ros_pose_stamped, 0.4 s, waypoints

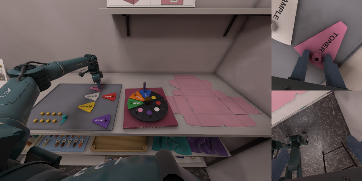R 352 -398 1052, 0 0 -100, 0 -100 0, 110. L 569 443 875, 0 0 -100, 77 64 0, 29. Base. Head 16 40. Camera 111 23 1298, 74 21 -64, 27 -96 0
right_pose: {position: {x: 0.3525, y: -0.3979, z: 1.0519}, orientation: {x: 1.000, y: 0.000, z: 0.000, w: 0.000}}
right_gripper: {position: 0.1100}
left_pose: {position: {x: 0.5690, y: 0.4431, z: 0.8754}, orientation: {x: -0.426, y: -0.905, z: 0.000, w: 0.000}}
left_gripper: {position: 0.0287}
base: {forward: 0.0000, left: 0.0000, turn_left: 0.000}
head: {pan: 0.275, tilt: 0.698}

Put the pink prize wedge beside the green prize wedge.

right_pose: {position: {x: 0.3526, y: -0.3980, z: 1.0516}, orientation: {x: 1.000, y: 0.000, z: 0.000, w: 0.000}}
left_pose: {position: {x: 0.5693, y: 0.4428, z: 0.8734}, orientation: {x: -0.427, y: -0.904, z: 0.000, w: 0.000}}
left_gripper: {position: 0.0000}
base: {forward: -0.0001, left: 0.0001, turn_left: 0.000}
